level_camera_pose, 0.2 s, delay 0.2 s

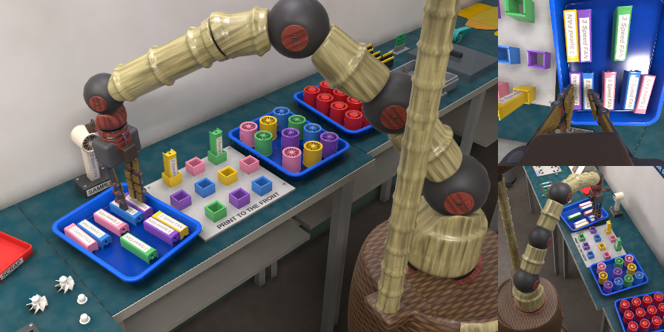R -286 811 1026, 4 100 5, -62 6 -78, 30. Base. Camera 1660, -1 58 82, 100 1 0
R429703506504600505438506422030 B500500500

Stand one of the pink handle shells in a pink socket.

R426699499488598514437504422030
